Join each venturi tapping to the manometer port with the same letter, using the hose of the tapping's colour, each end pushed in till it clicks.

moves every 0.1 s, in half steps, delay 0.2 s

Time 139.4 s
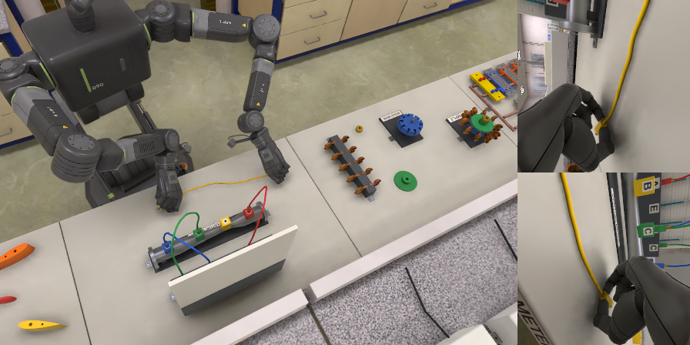C559 R443782380455578456566496425001t517535606i518558607m506543568r490540560l479540554e405698372 L542782414563578503490504599002t517465605i519441607m506455562r490457556l478458551e520711507

R498488499m500501497l500501498 L497490501
R500474500500502500500r499501498 L497476501
R504456497501504494500t502514492i503487493 L498456499498498504500t502486492i502513494
R504446497501506487500t501509495i502491496m500501499l500501499 L496444498494496508500t501491495i501508497
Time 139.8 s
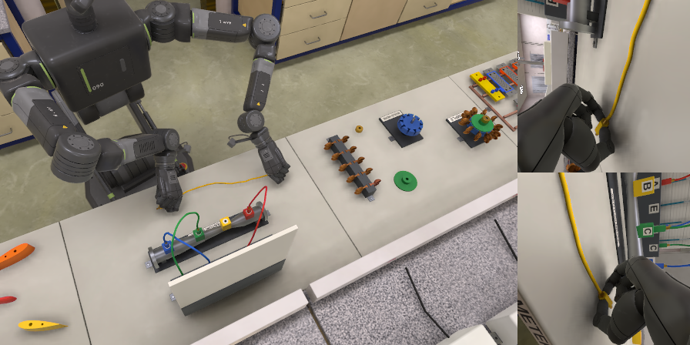C559 R443781380455578456566497425002t518534606i518558607m506544564r490541557l479541552e405698372 L542781415562578504490503599002t518465606i519442607m506455562r490457556l478458551e520711507

R505444494504510478500t500507496i501494497m500501499r500501499 L497442496490492517500t501494496i501505498
R506448492505514469500r500502499 L498446495488490525500
R508454488506518463500i501494497e463488474 L503452495486490529500t500493496
R508458488507518461500 L503456495486490531500
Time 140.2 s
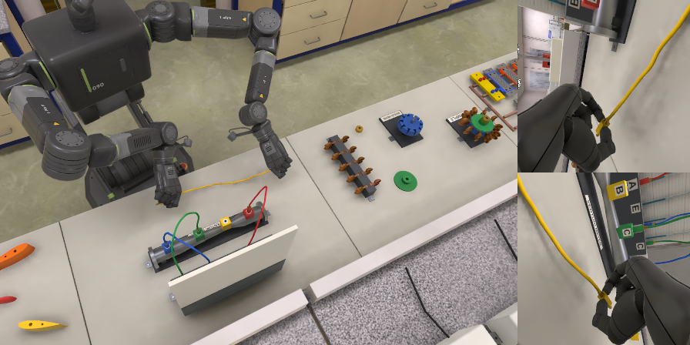C559 R445772379461583460562491422003t518534606i518558607m506545562r490542556l478542551e402692370 L541772414556583502486507599003t519466606i518442607m506455562r490457556l478458551e521707510

R508462488507518461500 L502460496486488531500
R508464488506516463500 L500462496486488531500
R508468488506516463500 L502466496486488531500e499484513
R510470489506518463500 L502468496486490531500
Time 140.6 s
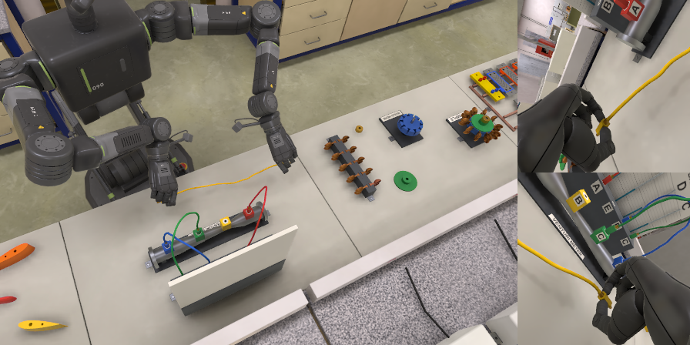C559 R447764377479592467548481415003t518534606i518558607m506545562r490543555l478542551e394689366 L541764413538593498477512597003t518466606i519442607m506455562r490457556l478458551e520703514

R510472489505518460500 L502470496486490529500
R510474489505518460500 L501472498486488529500
R510476489507516461500e480500491 L501474498484488530500
R511478490506516463500e488486497 L501476498486488531500
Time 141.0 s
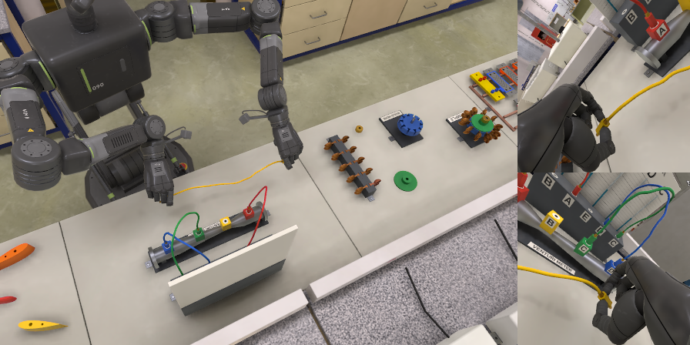C559 R450759375500596472532474409003t518534606i518558607m506545562r490543555l478542551e389689362 L541759412518598491467515593003t518466606i519442607m506455562r490457556l478458551e520701516

R512480492506516463500e492488498 L499480497486490531500
R512482492506518463500 L499480497486488529500
R511484492507518461500 L496484498486488531500
R511486494507516461500e495506497 L496484498486488531500
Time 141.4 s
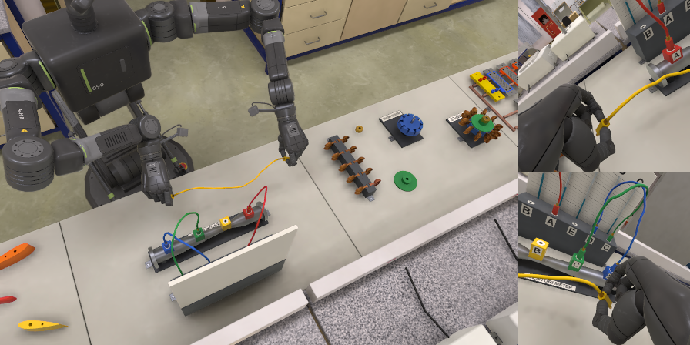C559 R454755373524594475512472405003t518534606i518558607m506545562r490543555l478542551e385688361 L541754411496598480455516588003t518466606i519442607m506455562r490457556l478458551e519701519

R513488495506516463500e500494500 L496486498485490528500
R512490497506516463500e504502502 L497488496485490528500
R514490498506518463500e506510501 L495492496486488531500
R514494498506518463500e510502502 L494490493486488531500
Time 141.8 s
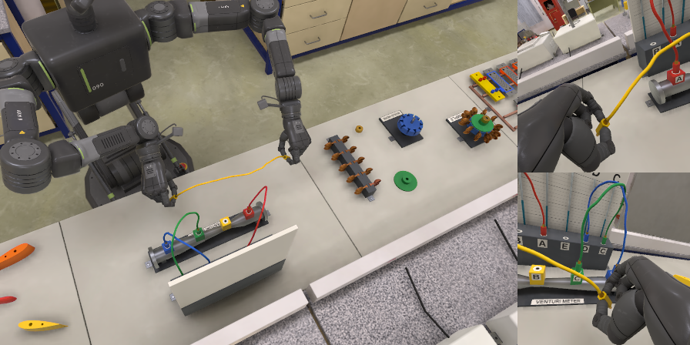C559 R458752372542587475496475403003t518534606i518558607m506545562r490543555l478542551e384689360 L540752410481594471447515583003t518466606i519442607m506455562r490457556l478458551e519701520

R517494497507518461500e515504507 L492494494486488531500
R517496497507516461500e515502507 L493496492486490529500
R519498498507516461500e520504509 L493496490486490529500
R523500498506516463500 L492498485486490531500
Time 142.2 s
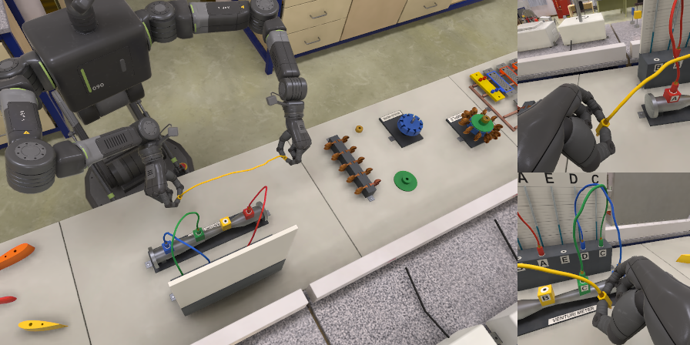C559 R462751371562574473477483404003t518534606i518558607m506545562r490543555l478542551e386690361 L539751408463583459437509577003t518466606i519442607m506455562r490457556l478458551e519703521

R532500497506518463500 L490502478486488531500
R541502497506518463500 L489504471485488528500
R557502496505514469500 L484512459489490524500
R571504494503508479500 L481516451492494516500e506512459
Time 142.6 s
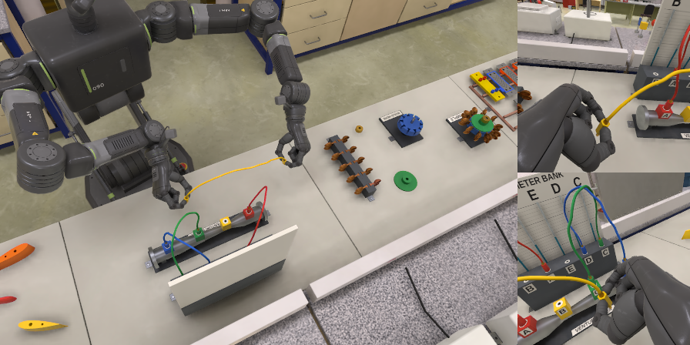C559 R468751371573560468465493407003t518534606i518558607m506545562r490543555l478542551e390693362 L537751404452572450431504572003t518466606i519442607m506455562r490457556l478458551e519706520

R575504491501504489500 L478520448
R571504489t500509495i502492497 L479524450
R561502487t500511494i502491496 L479528455
R554500483t500512493i502489495 L481528456
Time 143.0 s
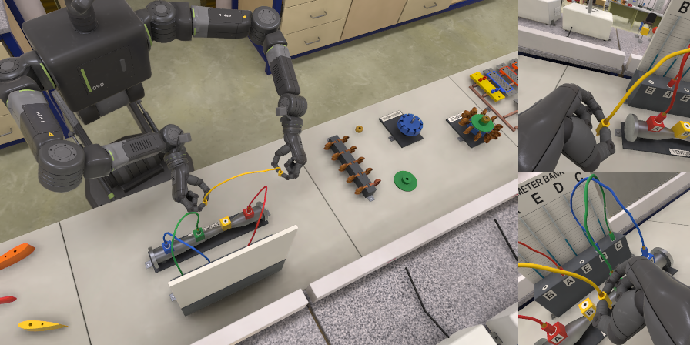C559 R482751369579550465459500409003t518534606i518558607m506545562r490543555l478542551e397699367 L534754395447564445428500570003t518466606i519442607m506455562r490457556l478458551e520708513

R543500478t501514492i501488493 L483528461
R532502473t501512493 L487526467
R522504473t502508496i502492496 L489524477
R512506475t501506497i501494497 L491522482
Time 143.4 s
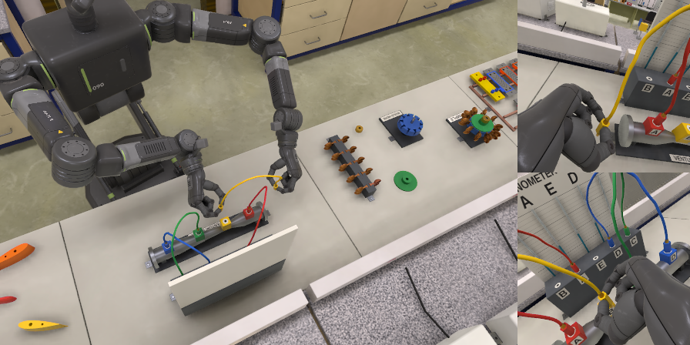C559 R493752365579551465459500409002t516535606i518558608m506545562r490543555l478542551e403700371 L531760387447565445428500570003t518466606i519442607m506455562r490457556l478458551e520711505

R505508480 L492518489
R500508485t501507496 L494512493
R497506492
hold
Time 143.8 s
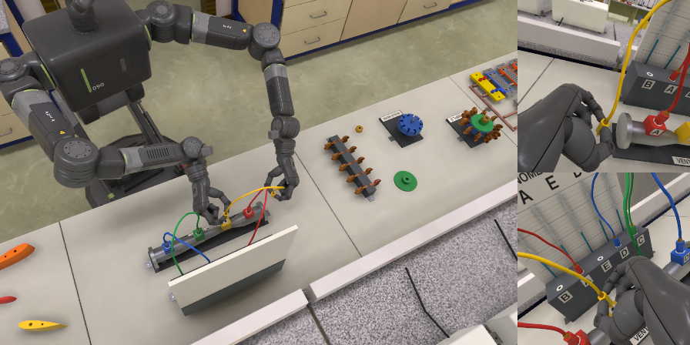C559 R496754360579551465459500409003t517534606i518558608m506545562r490543555l478542551e404702371 L530765383447565445428500570003t518466606i519442607m506455562r490457556l478458551e520714501

R497498501
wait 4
R497496501
hold
hold
R496502503498500490500
R496506505497500483500
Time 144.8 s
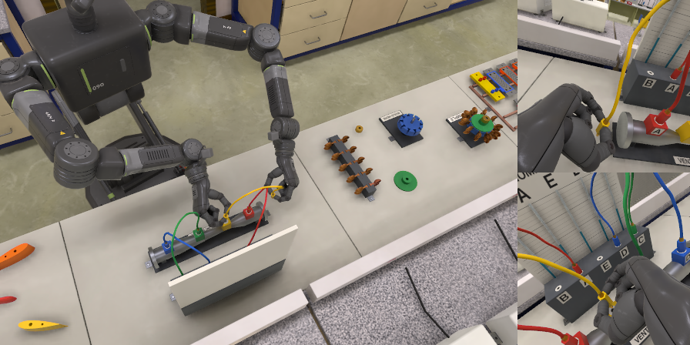C559 R496755360579551465459500409002t517534606i518558608m506545562r490543555l478542551e403702371 L530766383447565445428500570003t518466606i519442607m506455562r490457556l478458551e520714500

R495510502496500485500
R496506500
R497506501
R497506501 Lt499493495
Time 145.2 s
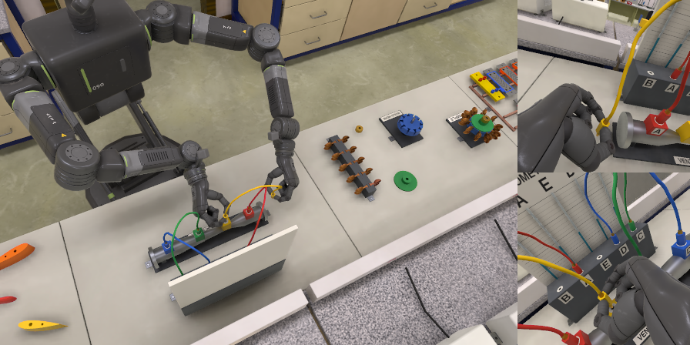C559 R496756360583543464459501409002t517534606i518558608m506545562r490543555l478542551e403705371 L530766383447565445428500570003t518466606i519442607m506455562r490457556l478458551e520714500

R497506501
R498506499
R497506501 L497498501
Rt501508496i502491495
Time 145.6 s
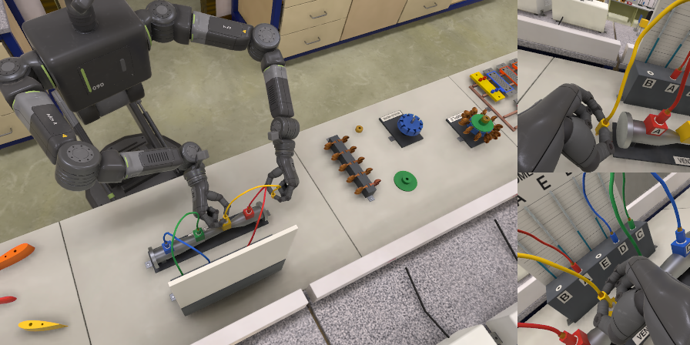C559 R496757360583543464459501409003t517534606i518558608m506545562r490543555l478542551e403706371 L530765383447565445428500570002t517465605i518441608m506455562r490457556l478458551e520714500

Rt501510495i502490494
Rt501511494i502488493
Rt501513493i502487492
Rt502516492i503485491
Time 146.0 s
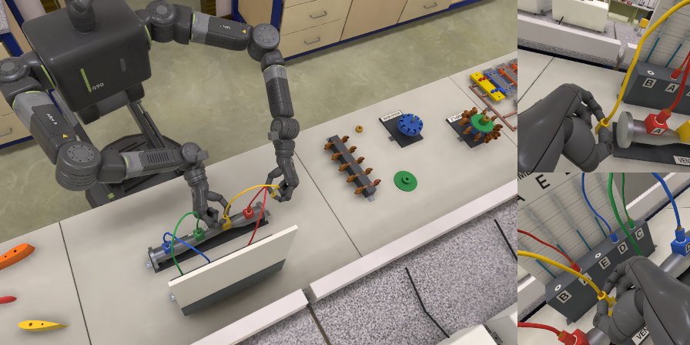C559 R496758360583543463459501409003t518534606i518558608m506545562r490543555l478542551e403706371 L530766383447565445428500570002t517465605i518441608m506455562r490457556l478458551e520715500

R498504499
R498506495t502516491
R499514497 Lt502494497i501507497
R498518499
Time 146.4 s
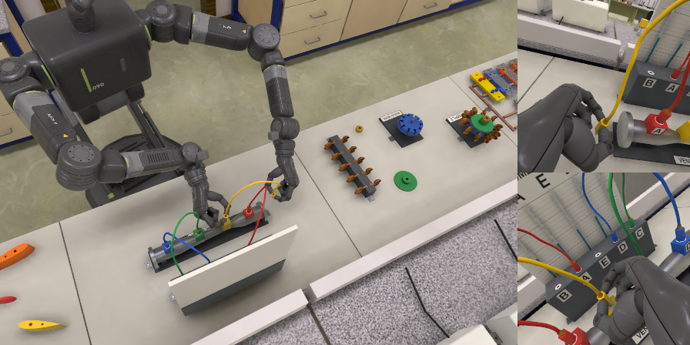C559 R496758360583543464459501409002t517534606i520557608m506545562r490543555l478542551e404706372 L530766383447565445428500570002t517465605i518441608m506455562r490457556l478458551e520715500

R497520501
R496524503502500501500
R498526504
R498526504
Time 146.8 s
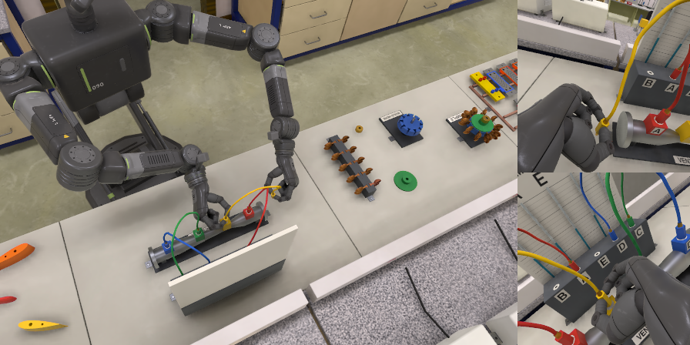C559 R496759359583542463459501409002t520534606i520557607m506545562r490543555l478542551e404708372 L529766383447565445428500570002t517465605i518441608m506455562r490457556l478458551e520715500

hold
R498516504
R498508504
R498502504
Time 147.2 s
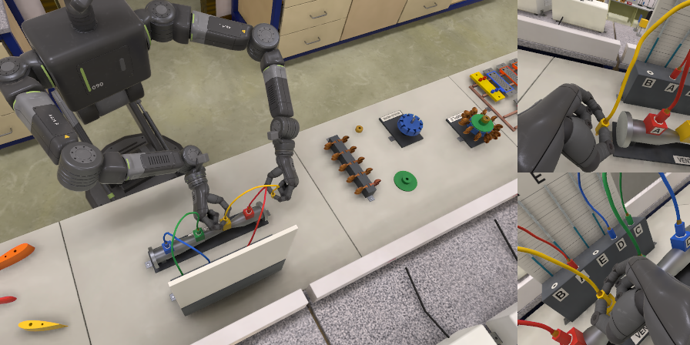C559 R496761360583542463459501409002t521535605i520557607m506545562r490543555l478542551e404709372 L529766383447565445428500570002t517465605i518441608m506455562r490457556l478458551e520715500

R498500504
R498498504
hold
hold
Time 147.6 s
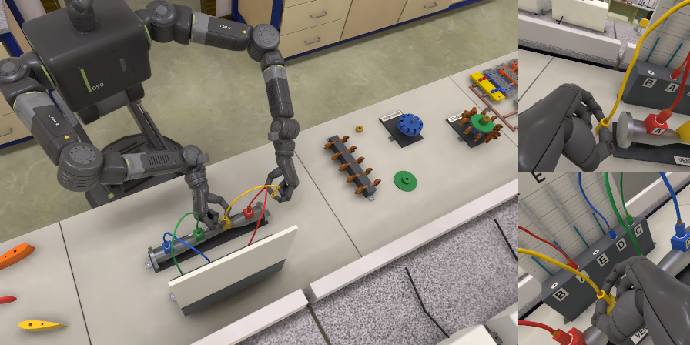C559 R496760360582543463459501409002t520535605i520557607m506545562r490543555l478542551e404708372 L530766383447565445428500570002t517465605i518441608m506455562r490457556l478458551e520715500

hold
R497500501t500512494i501489493
Rt500504498i500496498
R497500501t500499500i501500500
R497500501i501501500
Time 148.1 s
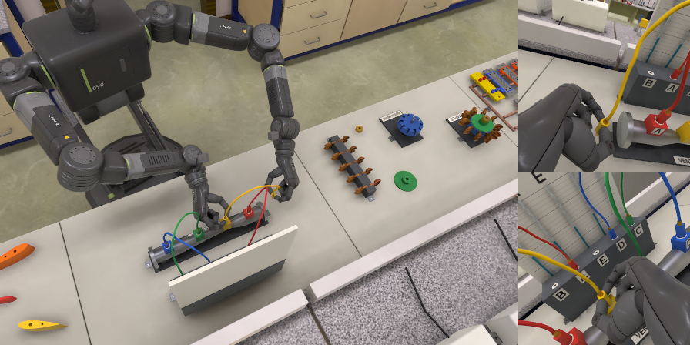C559 R496760360583543463459501409002t519535606i519557607m506545562r490543555l478542551e404708372 L530766383447565445428500570002t517465605i518441608m506455562r490457556l478458551e520715500

Rt500498500i500501500
R498496499500502500500t500497501i500502500
R497494501500508500500t500494501i500506500m500499502r500499501l500499501
R494492504500514500500t499492500i499508500m500499506r500497503
R490488511500520500500t498496500i498506500r500499505l501498505e518516517
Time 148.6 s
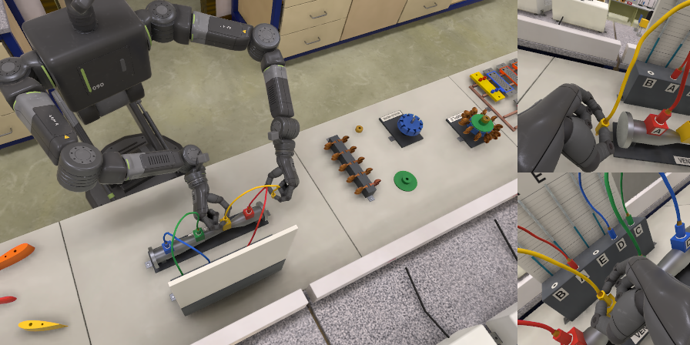C559 R496760360582543463459501409006t519532606i519560607m506545562r490543555l478542551e404708372 L530766383447565445428500570002t517465605i518441608m506455562r490457556l478458551e520715500

R483482517500526500500t498500500m500500506r500499504l501499504e518528519
R483478523500528500500i499500500m500500506r500499507l501499506e519534522
R479476526500526500500r500499505e519522522 L496494498
R472478522m500500503r500500504l501499503 L495486491
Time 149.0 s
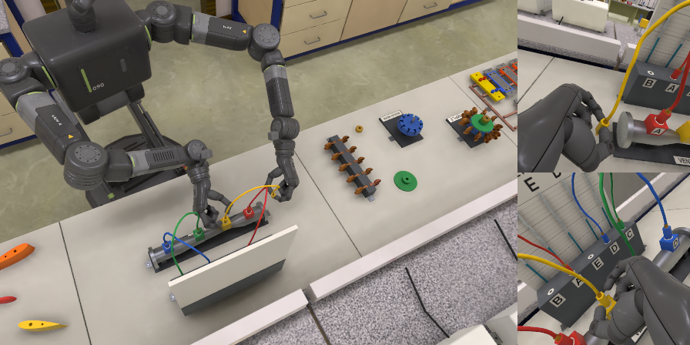C559 R494758361577544453448501415015t518526606i518567607m506544569r490541560l478540555e406710374 L530766383447565445428500570002t517465605i518441608m506455562r490457556l478458551e520715500

R461478517501502503500r500500502l500500502 L494476480499500502500
R447478509503488508500l500500501e468458465 L492470461497500501500e499488464
R438482500506480516500e457432456 L489464442496500503500
R436484490508476521500e444428450 L488462426496500503500
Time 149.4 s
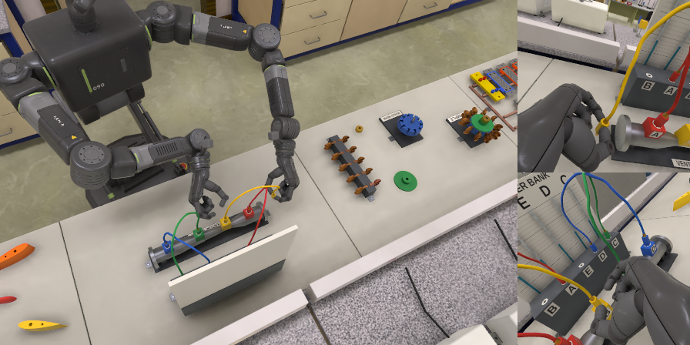C559 R489754365571544445439501421013t517527606i517567607m506544573r490540565l479539559e407712375 L530764382447564445428500570002t517465605i518441608m506455562r490457556l478458551e520714499

R440490483509474524500 L486464421496498503500
R450492479510476522500 L488466422496498503500
R460494477509478519500 L489466424496500503500
R471494478508480517500 L486470430496500503500
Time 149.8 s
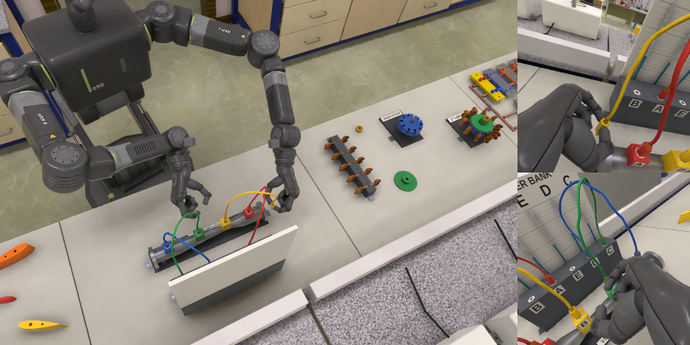C559 R478752364572556459451498413013t517527606i517567607m506544574r490540566l479539559e397700366 L528757368445562444428500570002t517465605i518441608m506455562r490457556l478458551e519712488

R478494476508480517500 L486474436
R482494476506482516500 L486476440497498501500
R487494476507482514500 L487480448497498501500
R491496481507482514500 L484486453496500503500t501494497i502507496
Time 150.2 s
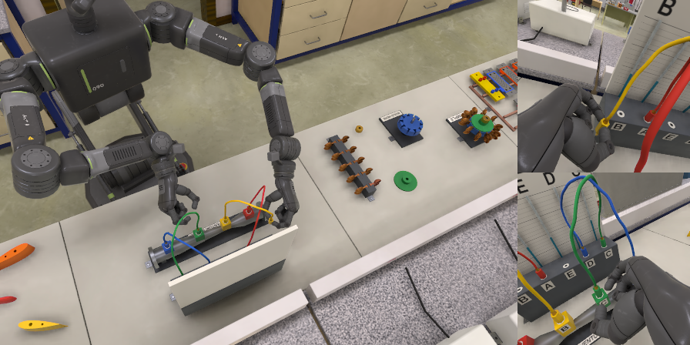C559 R471752360569566472465498406013t517527606i517567607m506544574r490540566l479539559e386694360 L525752354444560442428500570002t517465605i518441608m506455562r490457556l478458551e516712475

R495496482505484513500 L485490460
R498496486505484513500 L485494466
R500498487506486511500 L487496472
R498498490505490509500 L490502480
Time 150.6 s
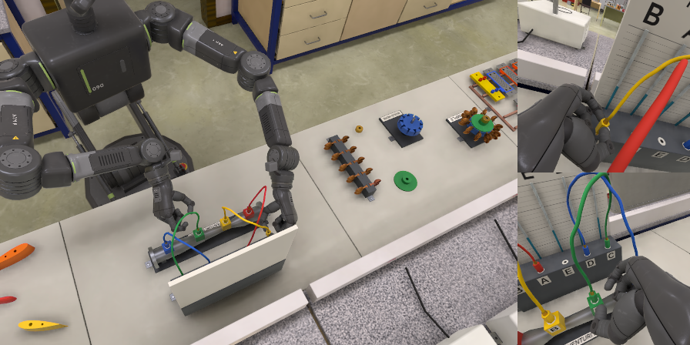C559 R470752356565575484478499403013t517527606i517567607m506544574r490540566l479539559e378690357 L523749343443558441428500570002t517465605i519441608m506455562r490457556l478458551e510714463

R498500495502494505500 L492508488
R498500499501496503500
L497500501
hold
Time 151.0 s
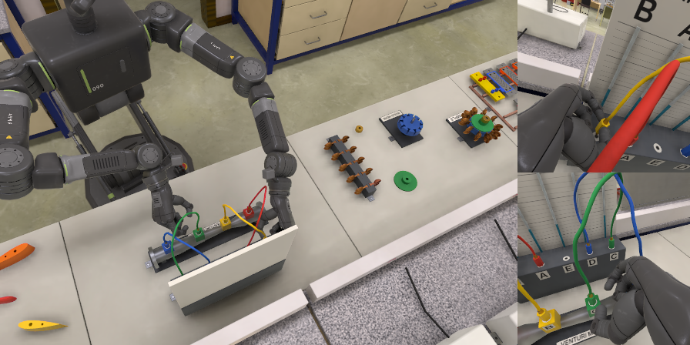C559 R469752355561578490484500401013t517527606i517567607m506544574r490540566l479539559e376689357 L521750340443558441428500570002t517465605i519441608m506455562r490457556l478458551e508714460

hold
hold
hold
hold
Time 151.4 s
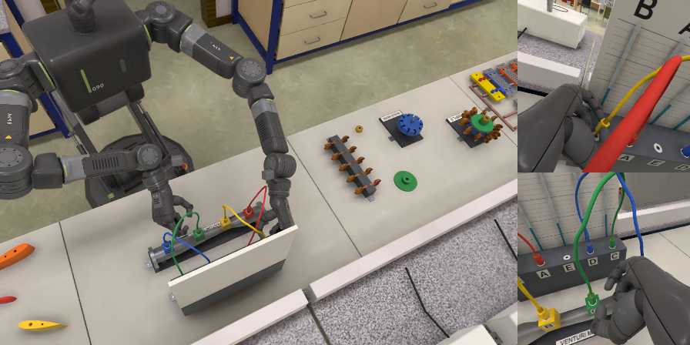C559 R469752355561579491485500401013t517527606i517567607m506544574r490540566l479539559e376689357 L521750340443558441428500570002t517465605i519441608m506455562r490457556l478458551e508715460

L496496503487502505500
L497496505473506510500
L500498509468508512500i500508496
L503496508469506510500t502492497i501510495
L500494504479504508500t501493497i501509496
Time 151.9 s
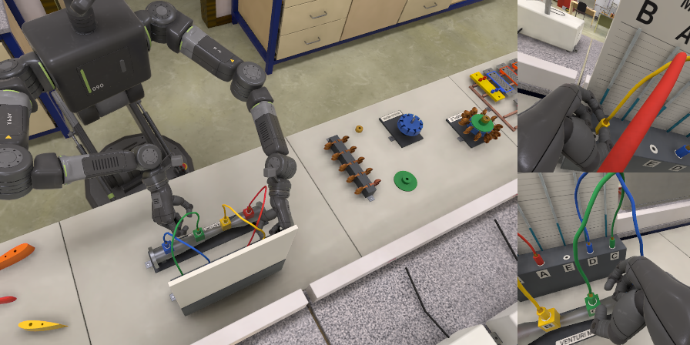C559 R469752355561579491485501401013t517527606i517567607m506544574r490540566l479539559e376689357 L521750340440549437430505571002t517465605i519441608m506455562r490457556l478458551e508720461

L498498504t501494497i501507497
R498496499 Li501506497
hold
hold
